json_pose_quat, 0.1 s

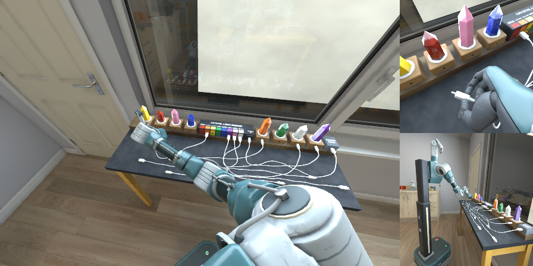R 683 -135 82, 54 24 -81, 0 -96 -29, 1, tips 18 35 107, 19 57 108, 7 45 63, -10 43 56, -22 41 51. Base. Head -35 48. Camera 119 -47 694, 55 -38 -75, -57 -82 0
{"arm": {"position": [0.683, -0.135, 0.082], "rotation": [0.139, -0.949, 0.040, -0.279], "gripper": 0.001, "thumb": [0.018, 0.035, 0.107], "index": [0.019, 0.057, 0.108], "middle": [0.007, 0.045, 0.063], "ring": [-0.010, 0.043, 0.056], "little": [-0.022, 0.041, 0.051]}, "base": [0.000, 0.000, 0.000], "head": [-0.608, 0.839]}

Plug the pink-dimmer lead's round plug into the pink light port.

{"arm": {"position": [0.676, -0.168, 0.081], "rotation": [0.145, -0.938, 0.131, -0.287], "gripper": 0.000, "thumb": [0.021, 0.058, 0.091], "index": [0.023, 0.035, 0.091], "ring": [-0.010, 0.042, 0.056], "little": [-0.021, 0.041, 0.051]}}
